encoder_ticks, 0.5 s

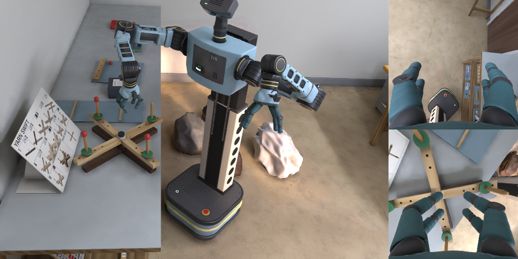R joints 104 37 -103 98 -80 94 71, 464 -171 229, -9 -17 -98, -97 22 5, 36, tips 19 -26 131, 19 26 131, -19 26 131, -19 -26 131. L joints 137 91 -96 114 -97 109 -23, 402 471 435, 42 24 -88, 73 -67 16, 112, tips 19 66 131, 19 -66 131, -19 -66 131, -19 66 131. Torso joints 757. Base. Camera 1364 913 1196, -63 -48 -61, -65 75 7
3230,2471,871,3159,1135,3123,2860,36,19,-26,131,19,26,131,-19,26,131,-19,-26,131,3603,3086,959,3349,940,3293,1783,112,19,66,131,19,-66,131,-19,-66,131,-19,66,131,757,0,0,2048

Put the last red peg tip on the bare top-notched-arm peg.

3248,2750,805,3294,1101,3159,2952,36,19,-26,131,19,26,131,-19,26,131,-19,-26,131,3603,3085,959,3349,939,3294,1783,112,19,66,131,19,-66,131,-19,-66,131,-19,66,131,756,0,0,2048
